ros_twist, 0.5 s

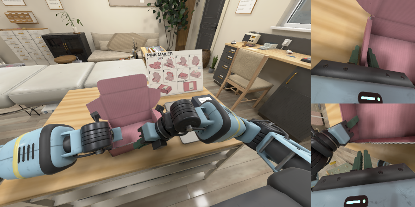R 410 -4 91, 14 67 -73, 22 -74 -64, 6. L 515 115 23, 53 7 -84, 9 -100 -3, 24. Base. Head -14 41. Camera 211 -20 456, 74 -18 -65, -24 -97 0

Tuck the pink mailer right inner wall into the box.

right_twist: {linear: {x: 0.092, y: -0.234, z: 0.049}, angular: {x: 0.00, y: 0.09, z: 0.00}}
right_gripper: {position: 0.042}
left_twist: {linear: {x: -0.002, y: -0.003, z: 0.018}, angular: {x: -0.05, y: 0.08, z: -0.03}}
left_gripper: {position: 0.024}
cmd_vel: {linear: {x: 0.000, y: 0.000}, angular: {z: 0.000}}
head: {pan: 0.00, tilt: 0.00}
